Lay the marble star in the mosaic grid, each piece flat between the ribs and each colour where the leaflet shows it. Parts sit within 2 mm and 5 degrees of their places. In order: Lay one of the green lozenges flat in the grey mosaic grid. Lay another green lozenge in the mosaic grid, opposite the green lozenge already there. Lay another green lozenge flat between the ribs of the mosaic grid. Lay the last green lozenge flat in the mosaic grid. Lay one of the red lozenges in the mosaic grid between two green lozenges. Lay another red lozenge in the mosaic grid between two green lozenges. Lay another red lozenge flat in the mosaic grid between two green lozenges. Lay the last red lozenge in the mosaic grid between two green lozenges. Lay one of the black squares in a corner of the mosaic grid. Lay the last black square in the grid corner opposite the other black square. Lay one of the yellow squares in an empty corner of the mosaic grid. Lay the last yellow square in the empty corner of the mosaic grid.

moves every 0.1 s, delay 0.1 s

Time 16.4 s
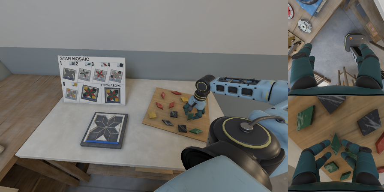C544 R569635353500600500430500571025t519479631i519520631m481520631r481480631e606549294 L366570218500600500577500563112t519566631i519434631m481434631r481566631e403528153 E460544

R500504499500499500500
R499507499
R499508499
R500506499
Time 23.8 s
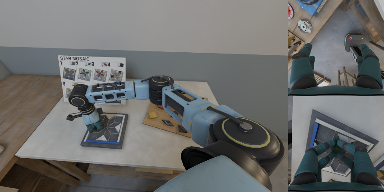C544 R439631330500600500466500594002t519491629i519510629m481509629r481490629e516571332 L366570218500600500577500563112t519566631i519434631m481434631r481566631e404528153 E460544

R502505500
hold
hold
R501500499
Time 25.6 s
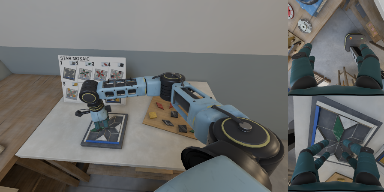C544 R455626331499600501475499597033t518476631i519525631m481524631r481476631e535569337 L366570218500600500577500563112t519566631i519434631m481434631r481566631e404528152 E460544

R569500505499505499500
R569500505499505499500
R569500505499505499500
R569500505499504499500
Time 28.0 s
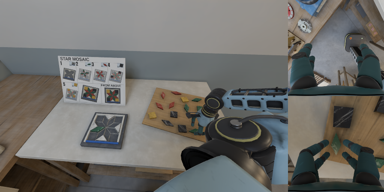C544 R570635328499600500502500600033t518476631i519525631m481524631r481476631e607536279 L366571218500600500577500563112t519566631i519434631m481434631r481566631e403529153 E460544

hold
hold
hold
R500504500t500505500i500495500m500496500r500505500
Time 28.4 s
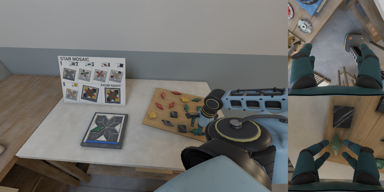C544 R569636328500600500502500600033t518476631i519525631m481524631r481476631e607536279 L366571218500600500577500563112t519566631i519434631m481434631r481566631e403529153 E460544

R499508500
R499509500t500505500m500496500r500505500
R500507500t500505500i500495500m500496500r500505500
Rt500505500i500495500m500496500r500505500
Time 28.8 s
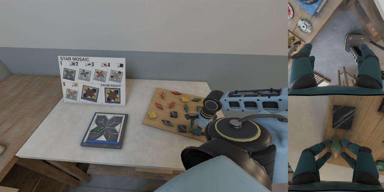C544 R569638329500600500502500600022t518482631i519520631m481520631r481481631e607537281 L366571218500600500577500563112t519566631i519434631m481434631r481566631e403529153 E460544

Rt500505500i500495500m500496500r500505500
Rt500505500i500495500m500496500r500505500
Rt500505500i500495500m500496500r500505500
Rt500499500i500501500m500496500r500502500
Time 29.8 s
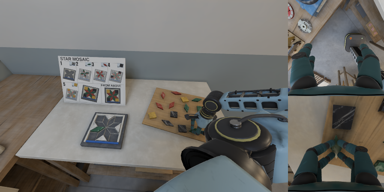C544 R569638329500600500502500600002t519492629i519510629m481510629r481491629e607537282 L366571218500600500577500563112t519566631i519434631m481434631r481566631e403529153 E460544

Rt500505498i500490496m500491497r500510496
Rt500506498i500489495m500490496r500511495
Rt500507497i500487494m500489495r500512494
Rt500508497i500486494m500488495r500514494
Ri500485493m500486494r500515493
Rt500509496i500484492m500485493r500516492
Rt500510495i500483491m500484492r500517491
R501501500t500511495i500481491m500483492r500518491
R500499500i500480490m500482491r500519490
R500495500t500512494i500479489m500481490r500520489
R499489500t500510495i500483491m500484492r500517491
R495479501500499500500t500508497i500486494m500488495r500514494
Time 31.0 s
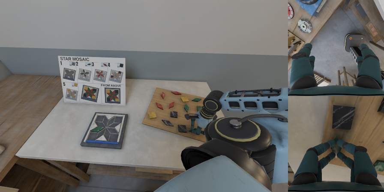C544 R569638329500600500502500600002t519492629i519510630m481510629r481491629e607536281 L366571218500600500577500563112t519566631i519434631m481434631r481566631e403529153 E460544

R487471503500498500500
R471472508500496500500i500485493m500487494r500515493
R456479512500495500500t499510495i500483491m500484492r500517491
R444489516500494500500t499511494i500480489m500482490r500519489
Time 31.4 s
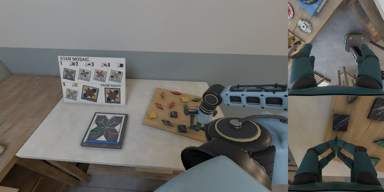C544 R563628331500600500499500600001t519492629i519510630m481510630r481491630e607536283 L366571218500600500577500563112t519566631i519434631m481434631r481566631e403529153 E460544

R440495517500494500500t499512493i500479488m500481489r500520488
R438499517500495500500t500510495i500483491m500484492r500517491
R438500515500495500500t500511494i500480489m500482490r500519489
R437500513501495501500t499507497i500486493m500488494r500513494
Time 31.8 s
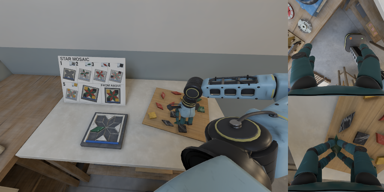C544 R543627336501600499492501600001t519492629i519510630m481510630r481491629e602545302 L366571218500600500577500563112t519566631i519434631m481434631r481566631e403529153 E460544

R437499511501494501500t499509496i500484492m500485493r500516492
R436499508501494501500t499510495i500481490m500483491r500518490
R436499505501494501500t499509496i500484492m500485493r500516492
R436500502501495501500t499510495i500482490m500483491r500518490
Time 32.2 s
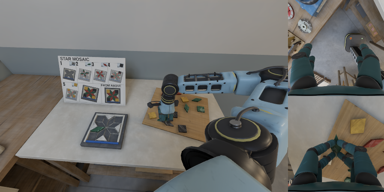C544 R521627340501600500486501599001t519492629i519510630m481510630r481491630e589556320 L366571218500600500577500563112t519566631i519434631m481434631r481566631e403529153 E460544

R436500499500495501500t499512494i500479488m500480489r500520489
R436499497500494501500
R437499494501494501500
R437499492501494501500
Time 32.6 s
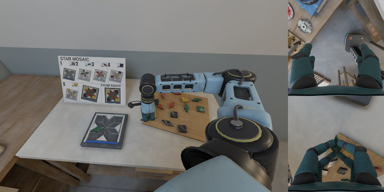C544 R498627340500600499479501598001t519492629i519510630m481510630r481491630e571566332 L366571218500600500577500563112t519566631i519434631m481434631r481566631e403529152 E460544

R437500490501495501500
R437500490500495501500
R439501491501495501500
R445503492501495501500
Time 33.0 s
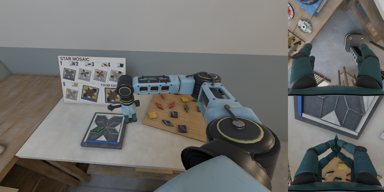C544 R479627338500600499474501597001t519492629i519510630m481510630r481491630e555571336 L366571218500600500577500563112t519566631i519434631m481434631r481566631e403529152 E460544

R454505495501495501500
R467506497
R479506499
R490506500501499501500
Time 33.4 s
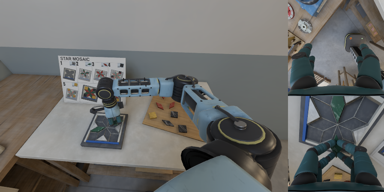C544 R461628336501600500468501595001t519492629i519510630m481510630r481491630e536574336 L366571218500600500577500563112t519566631i519434631m481434631r481566631e404529152 E460544

R497506501
R501505501t499507497i500486493m500488494r500513493
R502503500
R502502500
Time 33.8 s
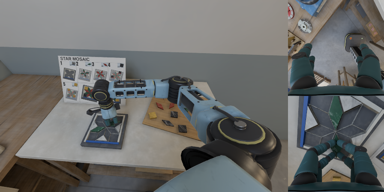C544 R459630336500600500468500595002t519492629i519510630m481510630r481491630e535575336 L366571218500600500577500563112t519566631i519434631m481434631r481566631e404529152 E460544

hold
hold
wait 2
R502500499500501500500
R503500498
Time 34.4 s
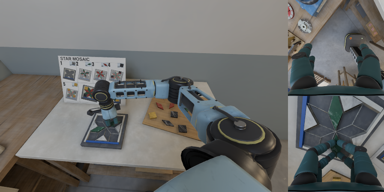C544 R459631336500600500468500595002t519492629i519510630m481510630r481491629e535575336 L366571218500600500577500563112t519566631i519434631m481434631r481566631e404529152 E460544

R503501498
R502502499
R501504500
R501504500
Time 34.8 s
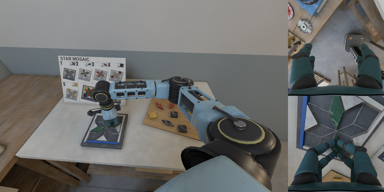C544 R459631336500600500469500595002t519492629i519510630m481510630r481491629e536575336 L366571218500600500577500563112t519566631i519434631m481434631r481566631e404529152 E460544

R501504500
R501504499
hold
hold
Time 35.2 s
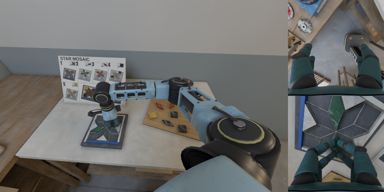C544 R459633336500600500469500595002t519492629i519510630m481510630r481491629e536576336 L366571218500600500577500563112t519566631i519434631m481434631r481566631e404529152 E460544

hold
R501499500500503500500i500487493r500513494
R501498501500505500500t500502498i500493496m500494496r500507496
R501498501500505500500t500492501i500505500m500505500r500494500
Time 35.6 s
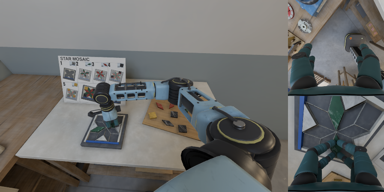C544 R459633336500600500470500595002t519492629i519510630m481510629r481491629e536576335 L366571218500600500577500563112t519566631i519434631m481434631r481566631e404529152 E460544

R502497501t499485502i500514502m500513502r500486502
R503494500t499484502i500516502m500515502r500484502
R506489501t500490501m500511502r500488502
R514485505i500505500
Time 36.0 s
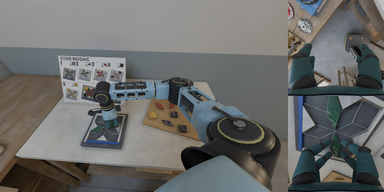C544 R459632336500600500473500596028t518477631i519521631m481521631r481479631e536576336 L366571218500600500577500563112t519566631i519434631m481434631r481566631e404529152 E460544

R526483510500501500500r500498500
R541486516
R553492520499502500500
R560497523499502500500
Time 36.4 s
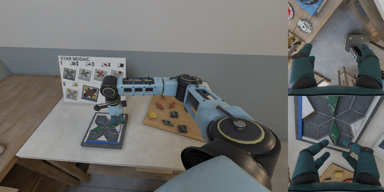C544 R471627341500600501475499597032t519475631i519524631m481524631r481476631e548573337 L366571218500600500577500563112t519566631i519434631m481434631r481566631e404529152 E460544

R563499524499502500500
R563500524500502500500
R563500524500502499500
R562500524500502499500
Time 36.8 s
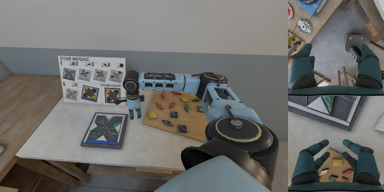C544 R489626348499600500477500597032t519475631i519524631m481524631r481476631e563570334 L366571218500600500577500563112t519566631i519434631m481434631r481566631e403529152 E460544

R562500524500502499500
R562500524500502499500
R563499524500503499500
R563499524
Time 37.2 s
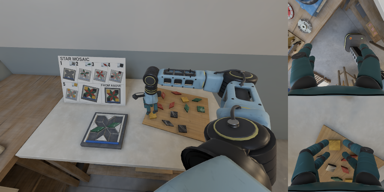C544 R513627357500600500479500598032t519475631i519524631m481524631r481476631e582561326 L366571218500600500577500563112t519566631i519434631m481434631r481566631e403529153 E460544

R562499523500502500500
R562500523500502500500
R562500524
R562500524500502499500
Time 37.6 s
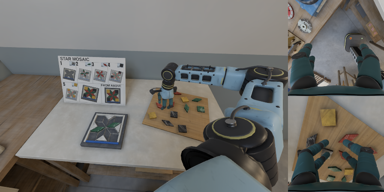C544 R535627366499600500482500598032t519475631i519524631m481524631r481476631e592553318 L366571218500600500577500563112t519566631i519434631m481434631r481566631e403529153 E460544

R561499524500502499500
R561499523500502499500e512492486
R562499523501502500500
R562499523501502500500
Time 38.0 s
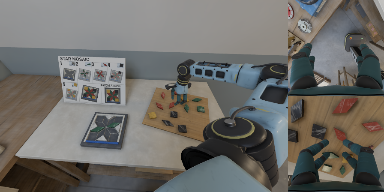C544 R553626373500600499484501599032t519475631i519524631m481524631r481476631e595550314 L366571218500600500577500563112t519566631i519434631m481434631r481566631e403529153 E460544

R562500523500502499500
R561502523500502499500
R559507522500502499500
R551513519501502499500
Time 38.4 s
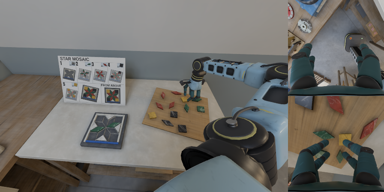C544 R574627381499600499486501599032t519475631i519524631m481524631r481476631e597549312 L366570218500600500577500563112t519566631i519434631m481434631r481566631e403529153 E460544

R541518515501502499500
R528518510
R517515506
R508511503
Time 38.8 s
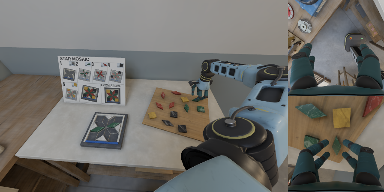C544 R588633386500600499488501599032t519475631i519524631m481524631r481476631e594552314 L366570218500600500577500563112t519566631i519434631m481434631r481566631e403529153 E460544

R503508500
R500505499
R499503499
hold
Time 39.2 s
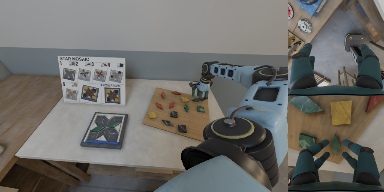C544 R589636387500600500488500599032t519475631i519524631m481524631r481476631e594553316 L366570218500600500577500563112t519566631i519434631m481434631r481566631e403529153 E460544

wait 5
R500499498
hold
hold
hold
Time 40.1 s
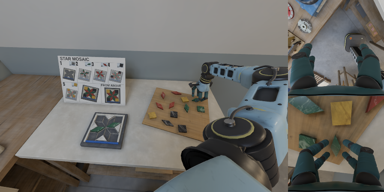C544 R589636387500600500488500599032t519475631i519524631m481524631r481476631e594553315 L366570218500600500577500563112t519566631i519434631m481434631r481566631e403529153 E460544

R502503499500499500500t500505500i500495500m500495500r500505500
R504506499500497500500
R503507499t500505500m500495500r500505500
R502506499t500505500i500496500m500495500r500505500
Rt500505500i500496500m500495500r500505500
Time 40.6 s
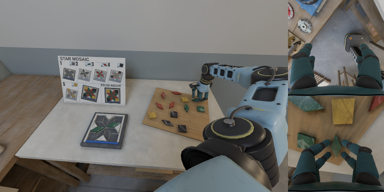C544 R590637387500600500486500599024t519480631i519520631m481520631r481480631e593554316 L366570218500600500577500563112t519566631i519434631m481434631r481566631e403529153 E460544

Rt500505500i500496500m500495500r500505500
Rt500505500i500496500m500495500r500505500
Rt500505500i500496500m500495500r500505500
Rt499500500i500496500m500499500r500502500
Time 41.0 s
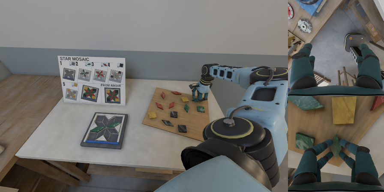C544 R590638387500600500485500599014t519486631i519516631m481515631r481485631e593554316 L366570218500600500577500563112t519566631i519434631m481434631r481566631e403529153 E460544

Rt500504498i500494498m500493497r500506498
Rt500510495i500485493m500483492r500516493
Rt500516492i500477488m500475487r500524487
Rt500513495i500481491m500479490r500521490
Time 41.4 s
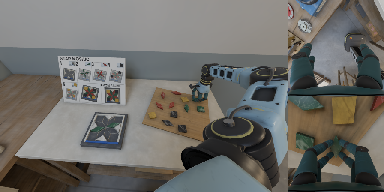C544 R590638387500600500485500599005t519490629i519511629m481510630r481489630e593554316 L366571218500600500577500563112t519566631i519434631m481434631r481566631e403529153 E460544

Rt500509497i500486494m500485493r500515493
Rt500509496i500485493m500484492r500516492
Rt499510495i500484492m500483491r500517491
Rt499511495i500482491m500481490r500518490
Ri500481490m500480489r500519489
Rt500512494i500480490m500479489r500520489
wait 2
R500501500
R500500499
R500496499
R500492499
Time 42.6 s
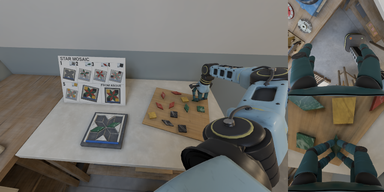C544 R590638387500600500485500599002t519491629i519510629m481509630r481491630e593554316 L366571218500600500577500563112t519566631i519434631m481434631r481566631e403529153 E460544

R497483498500497500500
R491473495500493500500
R479470489500488500500
R463474481500483500500
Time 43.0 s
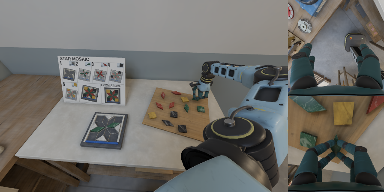C544 R588632386501600500481500598002t519491629i519510629m481509630r481491630e595551313 L366570218500600500577500563112t519566631i519434631m481434631r481566631e403529152 E460544

R450483475500480501500
R442491472500479501500
R440497471499479501500
R439499471499478500500
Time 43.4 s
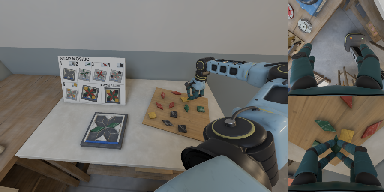C544 R572626378501600501459500591002t519491629i519510629m481509630r481491630e598547310 L366570218500600500577500563112t519566631i519434631m481434631r481566631e403529153 E460544

R439500470499478501500
R439500470499478501500
R439500470499478501500
R439500470500478501500
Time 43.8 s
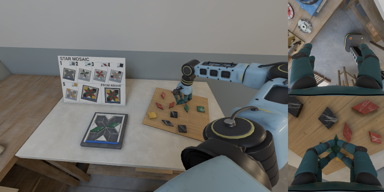C544 R553626370501600500439500579002t519491629i519510629m481509630r481491630e597548311 L366571218500600500577500563112t519566631i519434631m481434631r481566631e403529153 E460544

R439500471500478501500
R440500471500479501500
R440499471499479500500
R440499470499479500500
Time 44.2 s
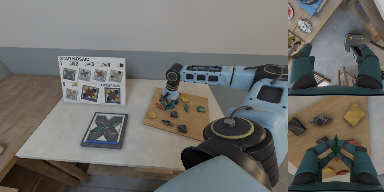C544 R529626359500600500419500558002t519491629i519510629m481509630r481491630e591555319 L366571218500600500577500563112t519566631i519434631m481434631r481566631e403529153 E460544

R440499470500478501500
R440500471500478501500
R440500471500478501500
R440499471500479501500
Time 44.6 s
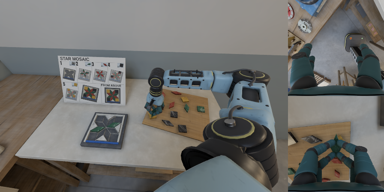C544 R511626350501600500408500538002t519491629i519510630m481509630r481491630e583562325 L366571218500600500577500563112t519566631i519434631m481434631r481566631e403529153 E460544

R440499471500479501500
R441499471500479500500
R440500471500478500500
R441500471500478501500
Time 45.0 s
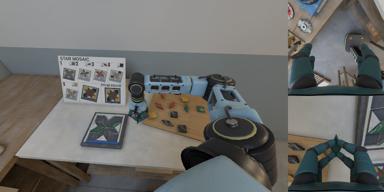C544 R487626339501600500401501511002t520491629i519510630m481509630r481491630e561573334 L366571218500600500577500563112t519566631i519434631m481434631r481566631e403529153 E460544

R440500470500478501500
R441500471500479501500
R445502472500480501500
R452504476500482501500
